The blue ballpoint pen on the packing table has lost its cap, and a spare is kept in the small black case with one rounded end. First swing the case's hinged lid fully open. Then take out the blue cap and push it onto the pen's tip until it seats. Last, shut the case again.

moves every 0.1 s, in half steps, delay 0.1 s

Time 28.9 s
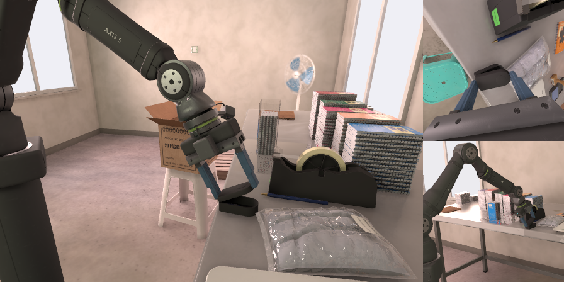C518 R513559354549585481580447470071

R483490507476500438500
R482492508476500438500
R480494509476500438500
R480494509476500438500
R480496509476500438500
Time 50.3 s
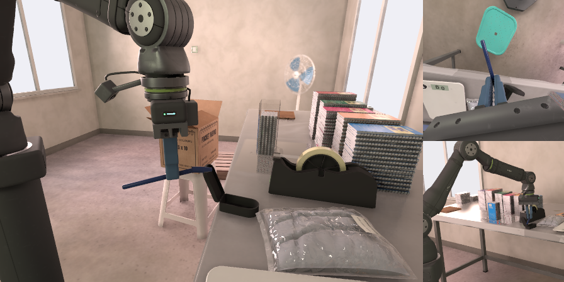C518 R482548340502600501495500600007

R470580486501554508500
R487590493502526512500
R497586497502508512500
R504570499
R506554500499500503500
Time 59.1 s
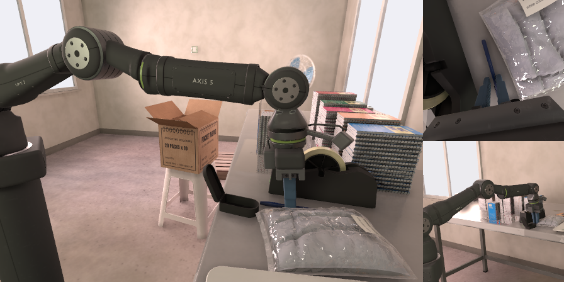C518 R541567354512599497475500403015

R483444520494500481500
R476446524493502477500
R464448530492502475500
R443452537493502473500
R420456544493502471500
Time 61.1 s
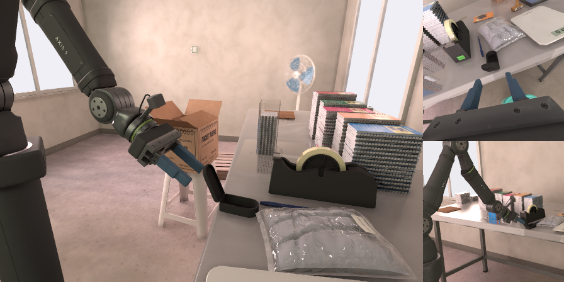C518 R493554361577557471465500406054

hold
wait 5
R506504498492500482500
R511506496483500459500
R513508496477500442500
R513506496474500431500
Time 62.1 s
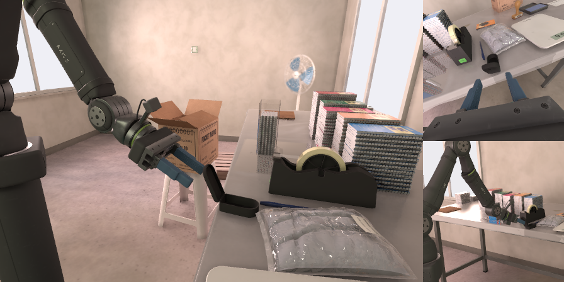C518 R495555361586540468465500406054

R511508494471500423500
R511508494470500419500
R513508496473500427500
R519508494477500440500
R524502490485500459500
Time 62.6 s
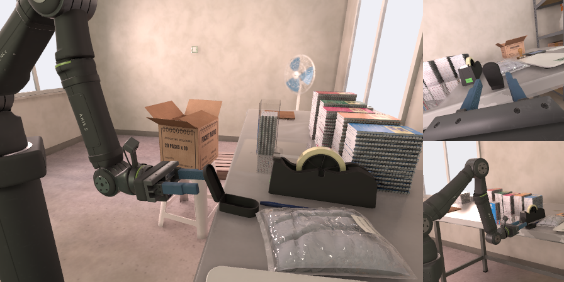C518 R498557360591475466465500406054

R526498490490500476460
R519496494494500489460
R510500497499500496460
R502498499500500500460
R500500500500500500490
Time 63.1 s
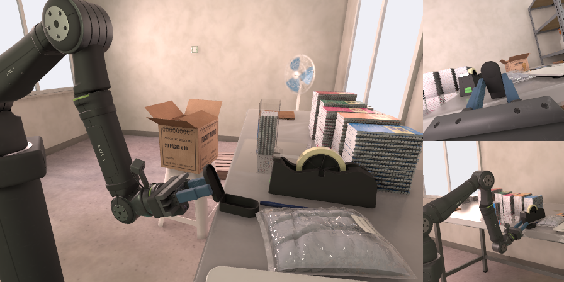C518 R503557358585459468465500406036

R500500500500500500490
R500500500500500500490
hold
hold
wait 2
R505496496507500517500
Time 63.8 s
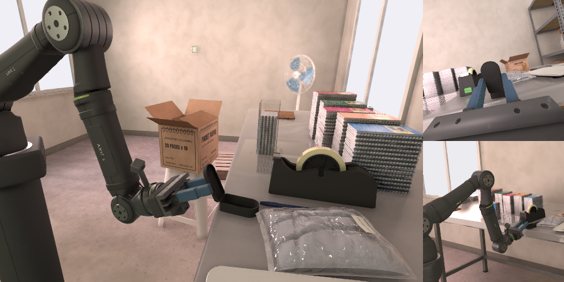C518 R503557358586459468465500406036

R511494496513500534500
R514494498520500548500
R516496499523500558500
R518496503524498564500
R519500507525498566500
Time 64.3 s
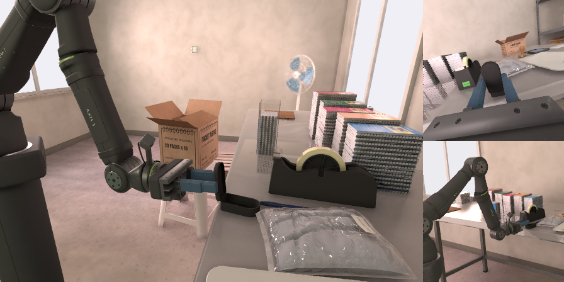C518 R506556357594497465465500406036

R518502511523498566500
R517504514523496566500
R517508515524496568500
R516510518524496568500
R514512519523496566500
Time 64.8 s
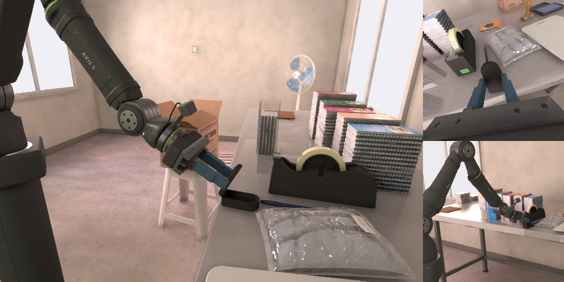C518 R512557361575560474468500405036

R514514517522498564500
R511516515522498564500
R508518512521498565500
R507518508519498561500
R506516506517498553500
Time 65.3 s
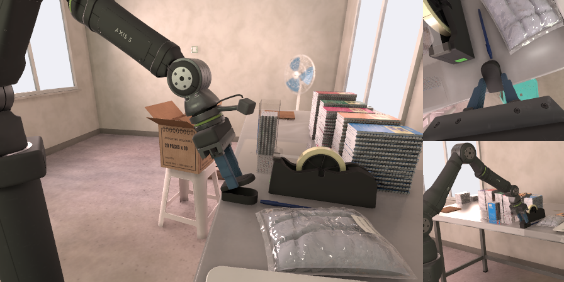C518 R515560364531595490470500405036

R503514503513500542500
R501514502510500532500
R498514501508500527500
R500514500507500523500
R500512500504500513500
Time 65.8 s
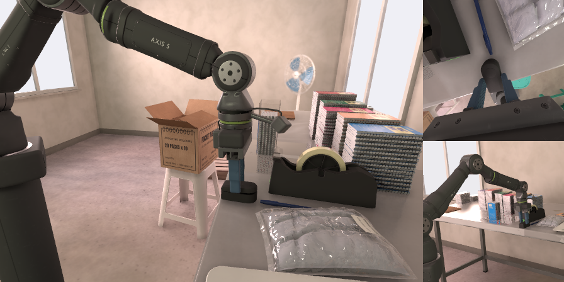C518 R515563364502600499470500405035

R500508500
hold
hold
R500506500500500500521
hold
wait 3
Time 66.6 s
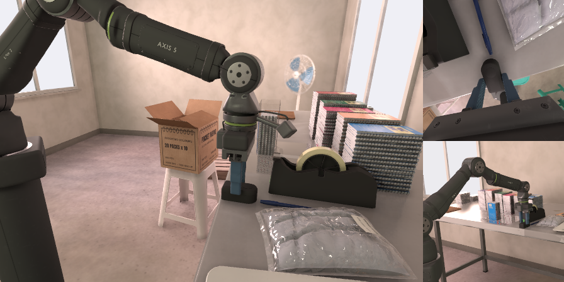C518 R515563364500600500470500405050

hold
R500490500
R500468500
R496446501500500500514
R490430503
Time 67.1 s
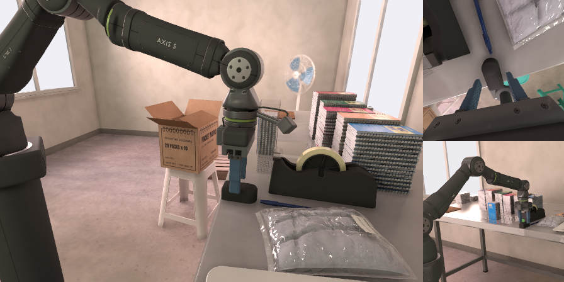C518 R515558364500600500470500405056

R487430504
R487440504
R490458503
hold
R498496501
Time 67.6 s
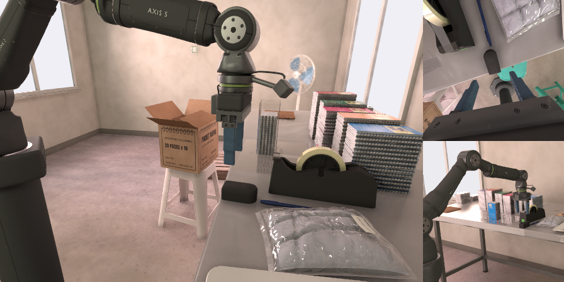C518 R512545365500600500470500405070

hold
hold
hold
hold
hold
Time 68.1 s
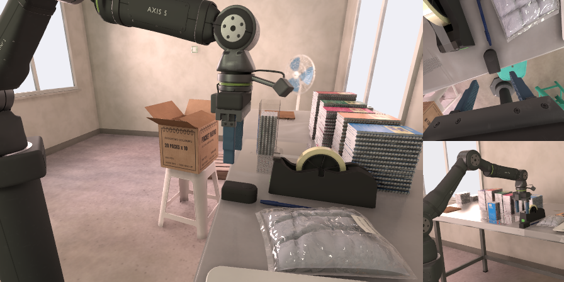C518 R512545365500600500470500405070

hold
hold
hold
hold
hold
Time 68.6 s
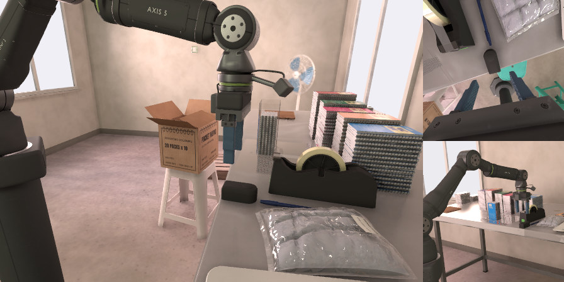C518 R512545365500600500470500405070

done
